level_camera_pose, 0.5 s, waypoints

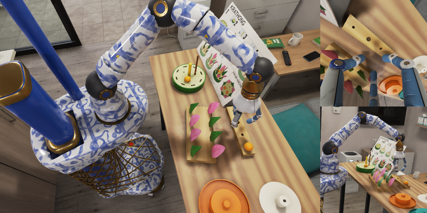R 283 675 368, 6 99 -10, 27 -11 -96, 47, tips 0 -32 146, 27 16 147, -27 16 147. Base. Camera 795, -4 84 54, 100 4 0
R571669342506599490527489404047t500500500i500500500m500500500 B500500500

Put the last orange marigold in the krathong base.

R581678322496598482573491432047i500499500
